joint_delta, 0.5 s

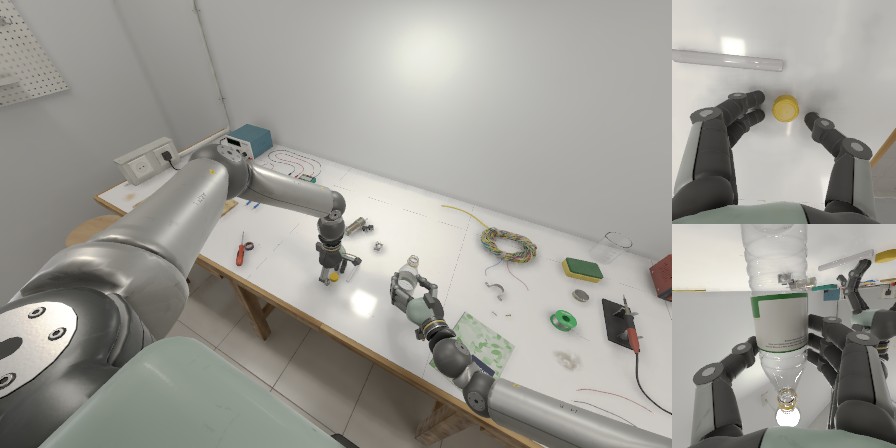R joints 55 25 -116 88 42 -22 -28, 591 70 116, 74 63 -22, -65 76 0, 49, tips 0 -35 144, 23 32 146, 0 31 146, -23 30 146. L joints 83 36 -124 75 -52 3 133, 563 306 18, 1 0 -100, -100 -1 -1, 46, tips 0 34 145, 23 -30 146, 0 -30 147, -23 -96 135. Torso joints 819. Camera 126 41 768, 61 35 -71, 49 -87 0

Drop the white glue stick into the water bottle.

R498499499496499500500485t500532490i500482496m500481495r500484496 L535512492534484506514498t500499500i500500500m500500500r500493494
